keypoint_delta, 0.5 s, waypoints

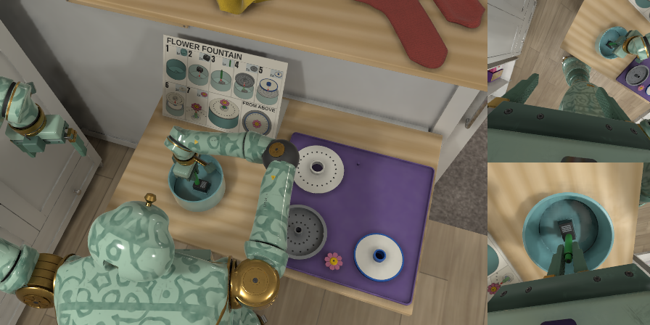R -230 1294 617, 1 100 0, -34 1 -94, 15. L -483 912 502, 1 100 0, 100 -1 -1, 110. Base. Camera 2279, -5 89 45, 100 6 0

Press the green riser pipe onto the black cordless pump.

R501495500493500487502500513 L500500502
